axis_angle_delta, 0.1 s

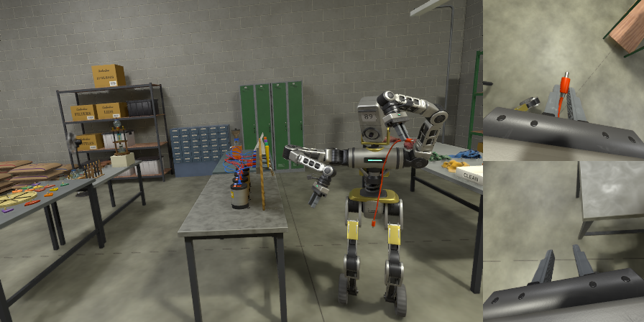R 364 -322 903, 25 -43 -86, -87 -50 0, 36. L 405 113 1278, 32 38 -87, 77 -64 0, 15. Base. Camera 1869 -54 1500, -89 -40 -21, -40 91 -7

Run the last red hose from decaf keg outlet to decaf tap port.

right position: 0.0 0.0 0.0
left position: 0.0 0.0 0.0; gripper: 0.0
base: 0.3 0.0 -0.2
